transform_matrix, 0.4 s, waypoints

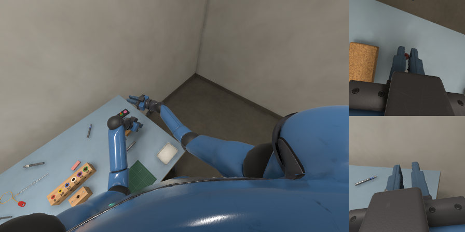R 702 121 982, 56 83 1, 83 -56 2, 19. L 537 95 895, 35 -36 -86, -73 -69 -1, 10. Base. Camera 98 -19 1602, 53 -15 -84, -27 -96 0
right matrix: -0.022 0.827 0.562 0.702 -0.002 -0.562 0.827 0.121 1.000 0.017 0.014 0.982; gripper: 0.019
left matrix: 0.591 -0.726 0.351 0.537 -0.631 -0.687 -0.359 0.095 0.502 -0.010 -0.865 0.895; gripper: 0.010
base: 0.000 0.000 0.000

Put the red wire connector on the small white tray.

right matrix: -0.022 0.827 0.563 0.703 0.000 -0.563 0.827 0.122 1.000 0.018 0.012 0.982
left matrix: 0.579 -0.738 0.346 0.392 -0.636 -0.674 -0.375 0.014 0.510 -0.003 -0.860 0.891; gripper: 0.000
